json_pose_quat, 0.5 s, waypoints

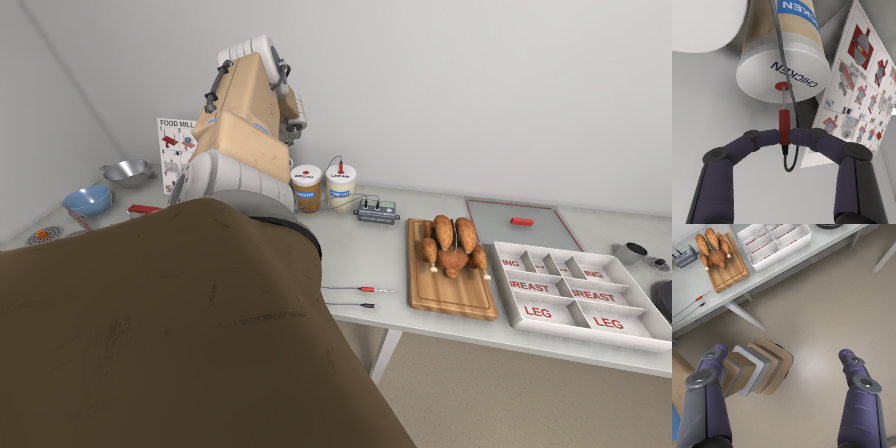R 285 -293 412, 36 38 -85, 48 -86 -18, 126, tips 0 -74 146, 0 74 147. L 162 922 213, -7 77 -63, -100 -9 0, 7, tips 0 13 130, 0 -11 131. Base. Head 67 45. Camera 44 76 645, 28 66 -70, 92 -39 0
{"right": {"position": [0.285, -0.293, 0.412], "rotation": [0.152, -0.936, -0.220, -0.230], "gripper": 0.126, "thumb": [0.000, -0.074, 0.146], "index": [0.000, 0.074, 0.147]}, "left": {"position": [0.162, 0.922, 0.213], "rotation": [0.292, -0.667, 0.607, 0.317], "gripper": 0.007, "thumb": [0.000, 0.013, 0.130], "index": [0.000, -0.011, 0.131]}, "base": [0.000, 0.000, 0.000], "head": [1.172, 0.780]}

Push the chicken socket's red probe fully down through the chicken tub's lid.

{"left": {"position": [0.162, 0.922, 0.206], "rotation": [0.291, -0.667, 0.608, 0.317], "gripper": 0.000, "thumb": [0.000, -0.008, 0.114], "index": [0.000, 0.020, 0.104]}, "head": [1.170, 0.779]}
